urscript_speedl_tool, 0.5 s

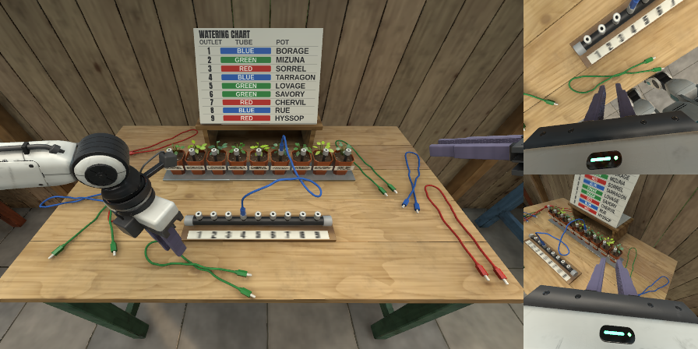R 380 287 363, -45 56 70, 84 0 54, 24. L -197 461 228, 10 100 0, 90 -9 -42, 25. Base. Head 0 45. Camera 574, 0 71 70, 100 0 0

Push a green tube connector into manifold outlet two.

speedl(in_tool([0.000, 0.000, 0.000, 0.00, 0.00, 0.00]), a=5) # right
rq_move(206) # right
speedl(in_tool([0.020, 0.072, 0.028, -0.40, -0.04, -1.41]), a=5) # left
rq_move(206) # left
set_base([0.000, 0.000, 0.000])
set_head([0.00, 0.00])
